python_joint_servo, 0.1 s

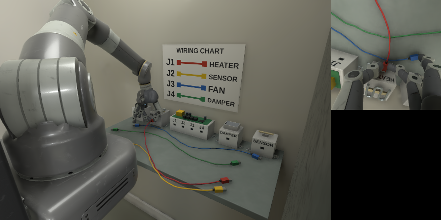R joints -49 63 -41 79 -123 -55 94, 692 249 56, 14 -5 -99, -16 99 -7, 9, tips 0 -19 175, 30 94 176, 0 14 176, -30 94 176. Torso joints 876. Base. Camera -107 -310 467, 81 48 -35, 50 -87 -2
arm.servo_j([-0.855, 1.100, -0.722, 1.377, -2.145, -0.963, 1.648])
arm.gripper.move(0.009)
arm.move_thumb(0.000, -0.019, 0.175)
arm.move_index(0.030, 0.094, 0.176)
arm.move_middle(0.000, 0.014, 0.176)
arm.move_ring(-0.030, 0.094, 0.176)
torso.move(0.876)
base.move(0.000, 0.000, 0.000)

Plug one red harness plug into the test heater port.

arm.servo_j([-0.829, 1.123, -0.721, 1.324, -2.141, -0.985, 1.663])
arm.gripper.move(0.001)
arm.move_thumb(0.000, 0.007, 0.162)
arm.move_index(0.030, 0.094, 0.177)
arm.move_middle(0.000, -0.022, 0.157)
arm.move_ring(-0.030, 0.094, 0.177)
